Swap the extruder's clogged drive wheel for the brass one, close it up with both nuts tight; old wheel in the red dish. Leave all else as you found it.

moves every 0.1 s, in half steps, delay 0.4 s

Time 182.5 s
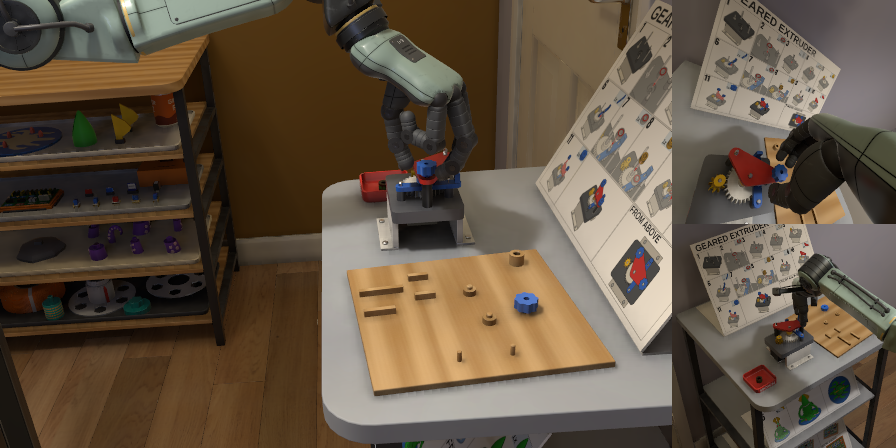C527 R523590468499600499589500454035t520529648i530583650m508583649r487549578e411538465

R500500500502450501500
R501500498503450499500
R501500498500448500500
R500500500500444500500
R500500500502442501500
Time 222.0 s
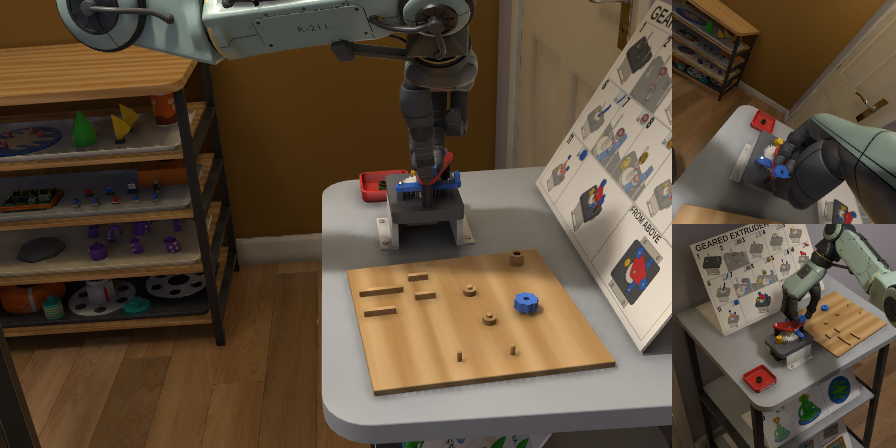C527 R524591468499600500524500597015t519538648i531572650m508573649r486549576e441533457

R500500500498562499500
R500498500498558499500m501485493r500501497
R500498500499556497500
R500498500500554500500
R500498500500550500500t506533486i495481492r500501498
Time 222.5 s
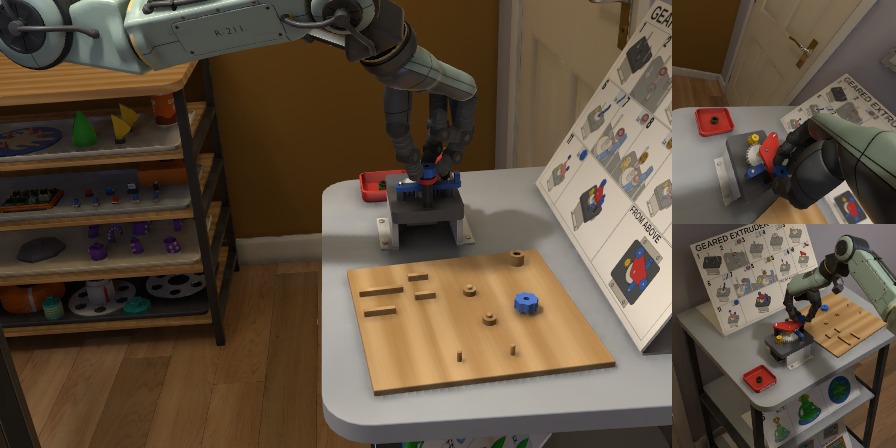C527 R523591468499600500583500555013t518539648i532571650m506572649r486550571e419538463

R499500502498550499500
R499498502498550499500t504522492i497488495m499490495r500501499
R500498500500550500500t501505499i500497499m500497499r500499501
R500498500500544500500t500499500i501500500m501500500
R500500500500524500500i500501500m501501500
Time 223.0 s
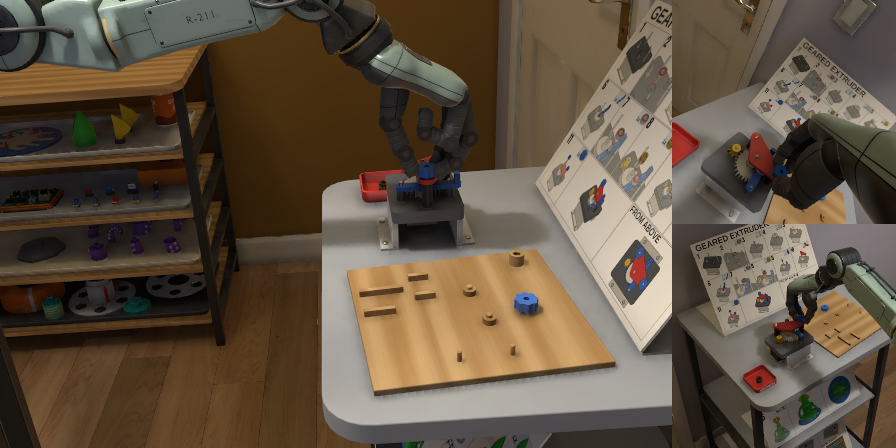C527 R523591468500600500600500506014t518539648i532571650m508572649r486551568e408538465

R500500500500500500500
R498500499499474502500t501500500i500501500m500501500
R498500499499456502500t501497500i500503500m499503500
R500500500500448500500t501493500i500509500m499508500r500499504
R500500500501448498500t501492500i499511499m500510499r500499506
